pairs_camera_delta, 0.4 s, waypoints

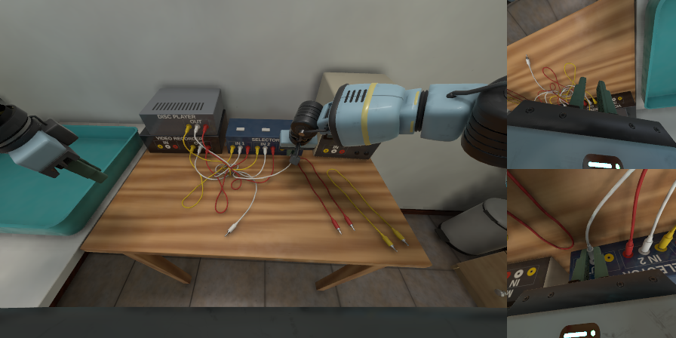R 141 -62 631, 1 31 95, -100 -3 2, 10. L -336 10 359, 14 48 86, -82 -43 38, 21. Base. Head 0 49. Camera 480, 0 -66 -75

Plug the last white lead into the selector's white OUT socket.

R: position x=+0 y=-5 z=+5 rotation rx=+0.4 ry=+0.0 rz=+0.0 grip=-10 | L: position x=+0 y=+0 z=+1 | base forward=+0 left=+0 turn_left=+0.0
